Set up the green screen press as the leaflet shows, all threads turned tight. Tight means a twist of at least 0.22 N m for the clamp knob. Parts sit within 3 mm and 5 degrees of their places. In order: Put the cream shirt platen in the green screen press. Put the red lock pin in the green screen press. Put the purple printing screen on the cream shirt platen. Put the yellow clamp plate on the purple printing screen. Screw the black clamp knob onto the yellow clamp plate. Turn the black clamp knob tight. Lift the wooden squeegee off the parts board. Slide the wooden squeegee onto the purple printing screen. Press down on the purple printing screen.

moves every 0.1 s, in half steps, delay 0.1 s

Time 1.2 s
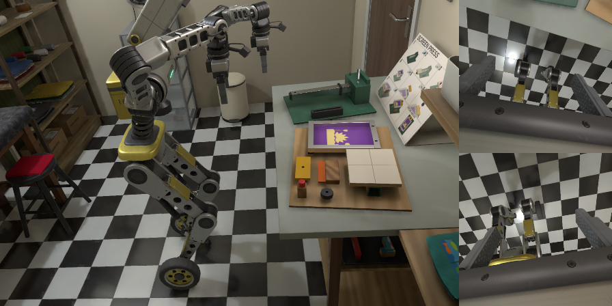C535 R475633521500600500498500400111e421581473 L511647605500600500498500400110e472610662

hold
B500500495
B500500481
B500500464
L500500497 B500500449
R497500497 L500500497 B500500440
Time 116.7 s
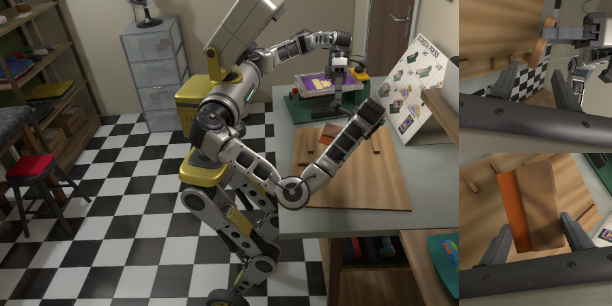C535 R566668492489578562546448572070e517662426 L565650515481567428484425435049e555634621

R507488505512474484500e507492502 L484520468490510501500e514518482
R504492502509482489500e502486493 L492512483496506501500
R503492500506488492500e499486493
hold
hold
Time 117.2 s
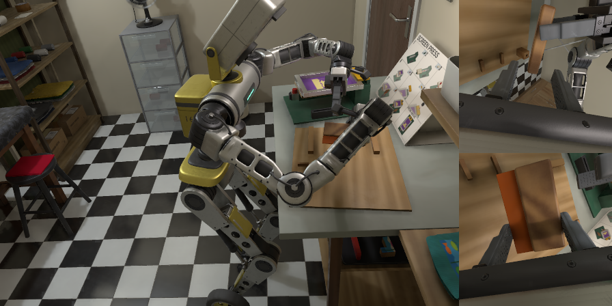C535 R568665492486574566526438574070e519659427 L562653509474562425480421442049e558637617

R500500500500500500500
L500500500
L500502497
L498510486
L494518473
L493524466
L492528464
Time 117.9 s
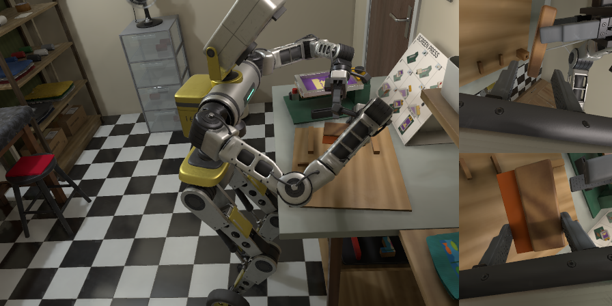C535 R568665492486574566525438574070e519659427 L561656506474562426480421442049e560638615

L490526468
L491522473
L492520477
L494516481
L496508490
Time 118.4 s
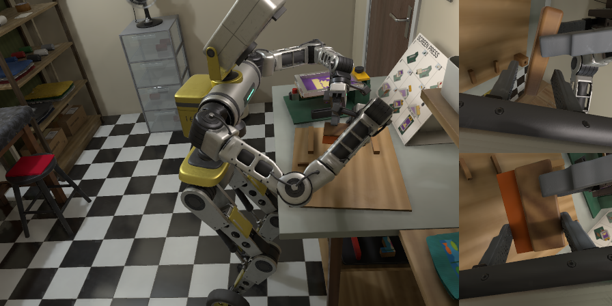C535 R568665492486574566525438574070e519659427 L559662497474562426480421442049e563641609

hold
hold
L500500500500500500460
L500500500500500500460
L500500500500500500460
L500500500500500500480
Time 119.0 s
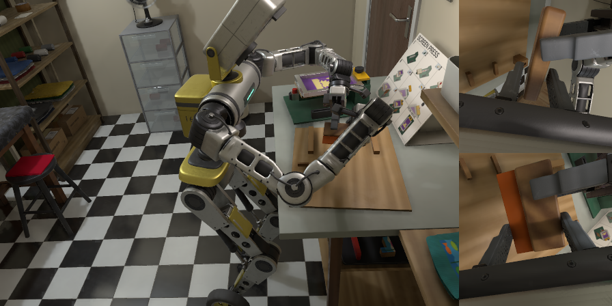C535 R568665492486574566525438574070e519659427 L558663496475562426480421442020e564642608

hold
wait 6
R500500500500500500518
hold
hold
hold
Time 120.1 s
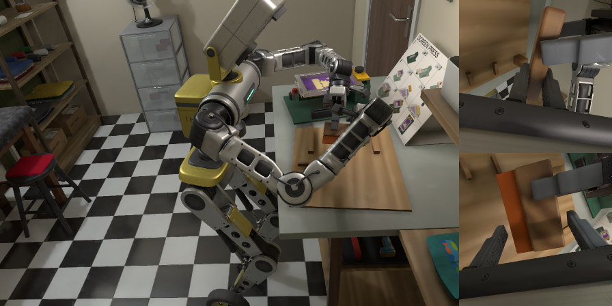C535 R568665492486574566525438574088e519659427 L558663496475562426480421442019e564642608

R500490492
R505472476
R507456461e504464483
R511448452e501448475
R509450454e501446477
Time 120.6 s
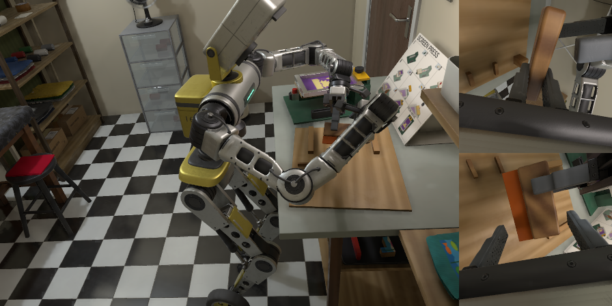C535 R569658486486574566525438574088e519655425 L558664496475562426480421442019e564642608

R507458464e497456481
R505474476e495468486
R502490490
hold
hold
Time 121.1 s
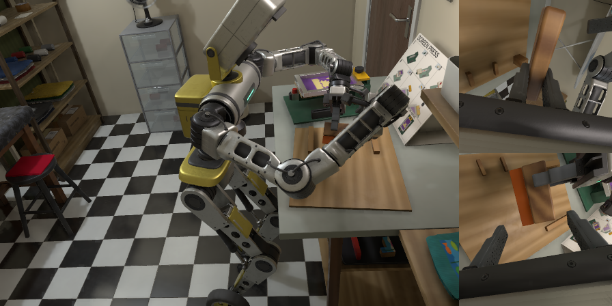C535 R570651479486574566525438574088e518644421 L558663496475562426480421442019e564642608

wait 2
R499486493493504498500 L501502516508498500500
R497472481485508495500e495462486 L503506536518496499500
R487472463476512492500e480450469 L504510564526492498500
R481478444471516492500e468454462 L506514589531490499500
R476482430469518490500e457454456 L508514604531490499500
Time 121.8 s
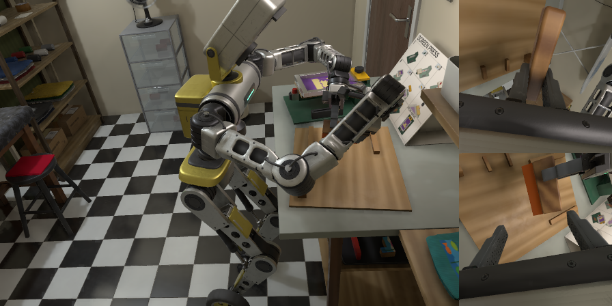C535 R569646475492581558528446579088e516638417 L559665504477570433482429432019e562638611

R474484421468518489500e448456455 L509516611531490499500
R470486414468518489500e441454456 L509516611531490499500
R468488409469520490500e435458459 L509516611528490498500
R467486405471520489500 L508516612527490497500
R465484402471518486500e431478466 L508514612527490497500
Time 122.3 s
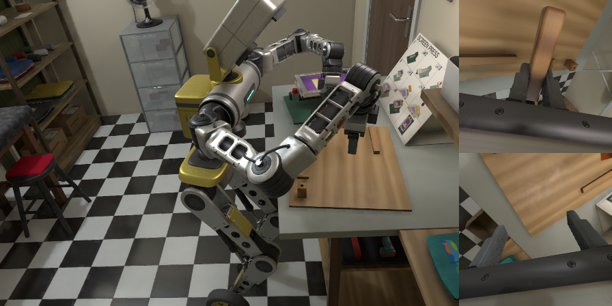C535 R562642452510594531539467586088e501626405 L561669534484587453489452413019e549634628

R463486401471518486500e426474470 L511514612528490496500
R465486399471520486500e427484474 L509516614528490496500
R465484399470520485500e432498479 L509516614528488496500
R463484401470518485500e436502483 L509516611530488494500
R463484401472518485500e433504486 L510516605531486493500
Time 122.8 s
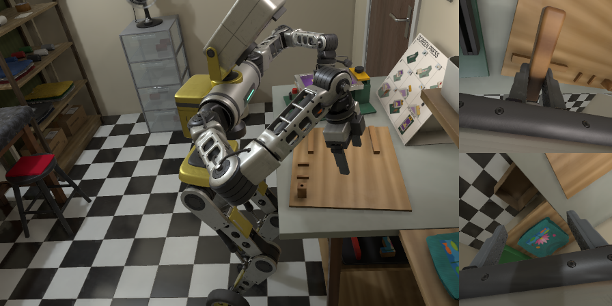C535 R552638425526596501551485584088e481622397 L564673565492597476497476403019e533632640

R465486402474520483500 L509516595530486491500
R466484404472520482500 L506516565523490492500
R467484408471518480500 L504514534517494495500
R470486414471518480500 L504508513
R471486421474518480500
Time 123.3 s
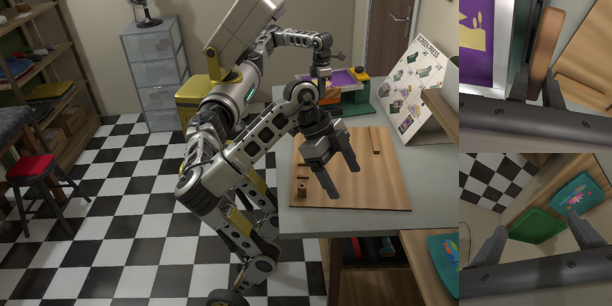C535 R542634398540587470565497576088e463625394 L566678586499600499507499400019e523631644

R475484431474518480500 L500500500
R480486443475516482500
R487492463481512485500
R492496480488508490500
R498498491495504494500
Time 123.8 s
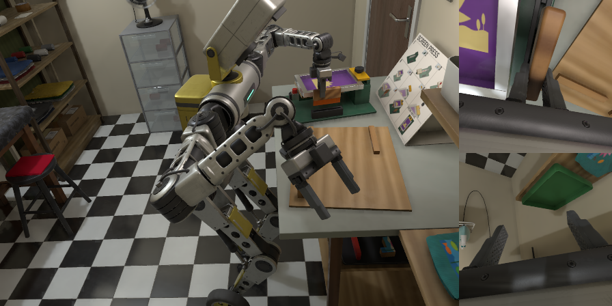C535 R536630381547569445575501566088e449628395 L566678586500600500507500400019e523631644

hold
R500500500
hold
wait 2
L501516504500500497500
L502530509500500494500
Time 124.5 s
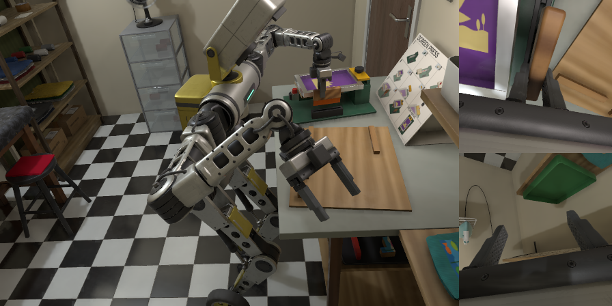C535 R535630380548567443577500564088e448629395 L566678586500600500507500400019e523631644

L502532509500500494500
L503526506500500494500
L500522503
L499516501
L500518500
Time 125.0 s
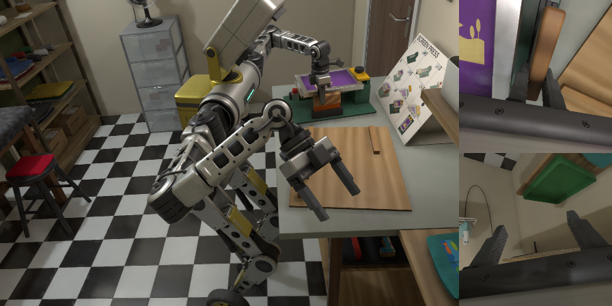C535 R535630380548567443577500564088e448629395 L566686588504600500507499400019e520631645

L500522500
L500524500
L501522501
L500514500
hold
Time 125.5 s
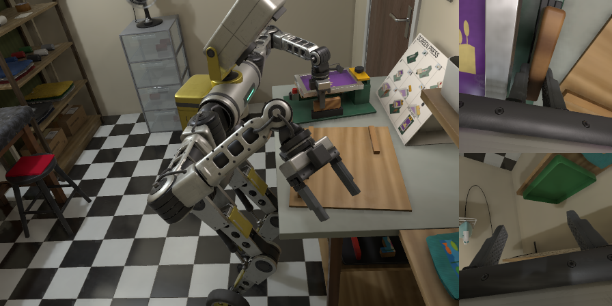C535 R535630380548567443576500564088e448629395 L566691588504600500507500400019e520631645

hold
L500504500499500499510
L500504500499500499507
hold
L499502501
hold
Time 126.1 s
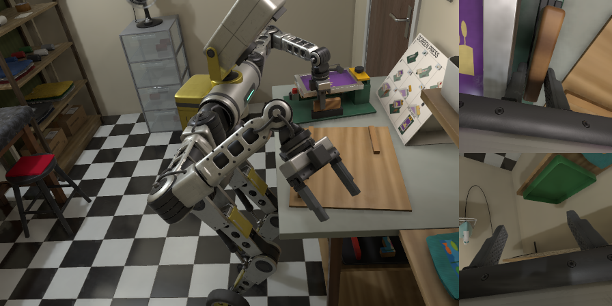C535 R535630380548567443577501564088e448629395 L566692588504600499507499400026e520632645

hold
hold
L500480500
L500458500
L500444500
L500438500500500500540
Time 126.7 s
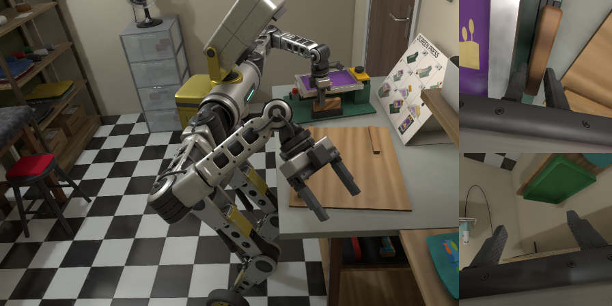C535 R535630380548567443577500564088e448629395 L566688588504600499507499400026e520631645

L500430492500500500540
L502422485501500501540
L505408487504498499525
L501418477
L503442473
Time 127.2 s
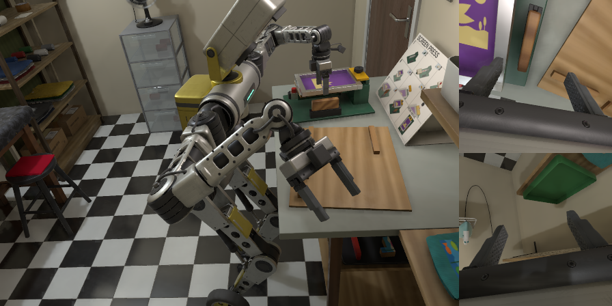C535 R535629380548567443576500564088e448628395 L566668584504600499507499400090e525631643

L501462480
L500480492
hold
hold
hold
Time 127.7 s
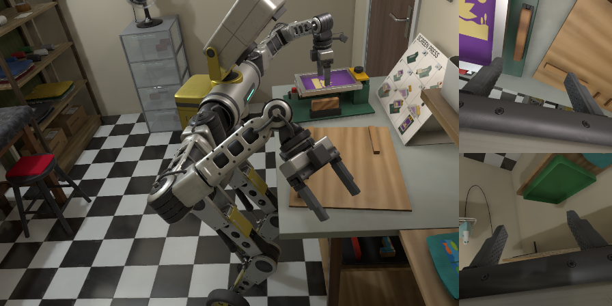C535 R535630380548567443576500564088e448629395 L567658580504600500507499400090e533630640

hold
hold
hold
hold
hold
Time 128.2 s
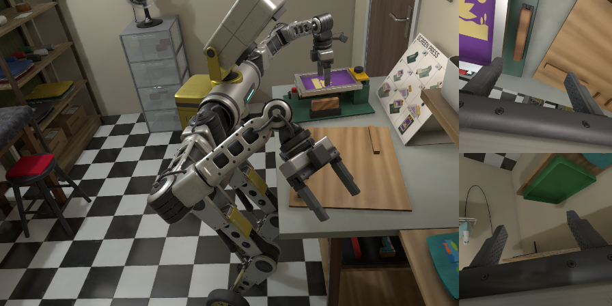C535 R535630380548567443577500564088e448629395 L567658580504600500507500400090e533630639

hold
hold
hold
hold
hold
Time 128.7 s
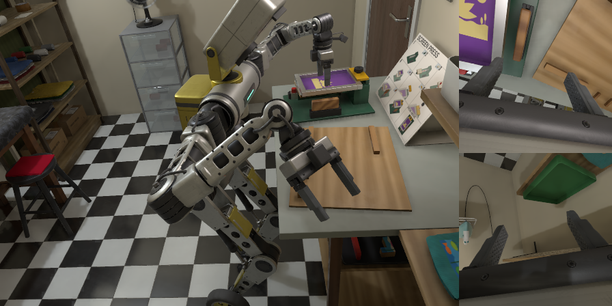C535 R535630380548567443577500564088e448629395 L567658580504600500507500400090e533630639

done
